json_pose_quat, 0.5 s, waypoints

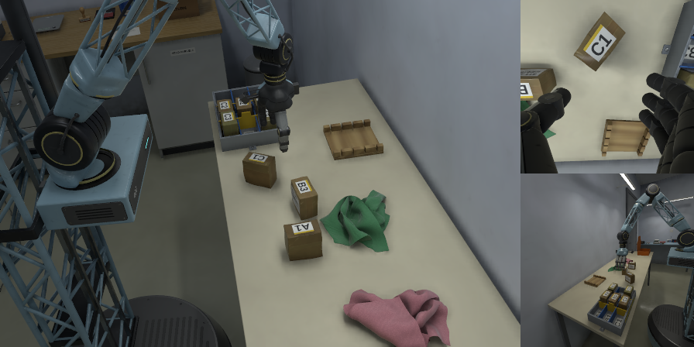R 527 275 166, -2 9 -100, -17 98 9, 103, tips 0 -65 176, 30 62 178, 0 62 178, -30 62 178. Camera 502 -1017 1019, -3 79 -61, 100 -4 -9
{"arm": {"position": [0.527, 0.275, 0.166], "rotation": [0.004, 0.084, -0.995, -0.046], "gripper": 0.103, "thumb": [0.000, -0.065, 0.176], "index": [0.030, 0.062, 0.178], "middle": [0.000, 0.062, 0.178], "ring": [-0.030, 0.062, 0.178]}}

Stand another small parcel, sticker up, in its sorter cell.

{"arm": {"position": [0.580, 0.110, 0.130], "rotation": [0.008, 0.098, -0.993, -0.065], "gripper": 0.104, "index": [0.030, 0.063, 0.178], "ring": [-0.030, 0.063, 0.178]}}
